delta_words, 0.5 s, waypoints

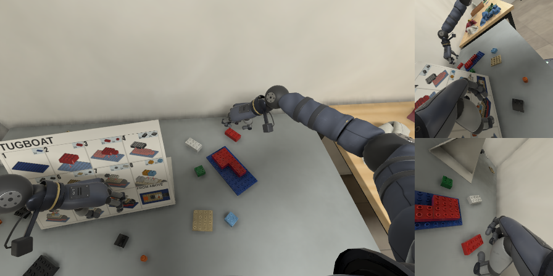R 118 603 511, 3 98 18, -99 0 17, 25, tips 16 19 107, 16 75 108, 6 43 74, -10 40 66, -22 39 59. L -278 553 169, 0 100 0, -92 0 -39, 43, tips 15 -17 124, 24 -75 125, 6 -76 126, -10 -40 66, -21 -39 60. Base. Camera 666, 0 79 61, 100 0 0

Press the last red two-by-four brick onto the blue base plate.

R right 1 down 10 tipnear 9 ccw 9 tipleft 1 close 3t500502499i500498499m500500500r500501500l500500500 L right 0 close 1t500500500m500500500r500500500l500500500 B500500500
